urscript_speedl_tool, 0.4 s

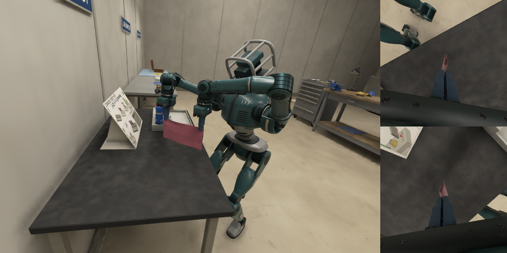R -104 350 907, 0 100 -1, 51 1 86, 2. L 84 351 800, 0 100 1, -51 1 -86, 2. Base. Camera 541, 3 40 92, 100 -8 0

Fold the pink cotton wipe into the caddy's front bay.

speedl(in_tool([0.000, 0.000, 0.000, 0.00, 0.00, 0.00]), a=5) # right
rq_move(253) # right
speedl(in_tool([-0.003, -0.001, 0.000, 0.00, 0.00, 0.00]), a=5) # left
rq_move(252) # left
set_base([0.000, 0.000, 0.000])
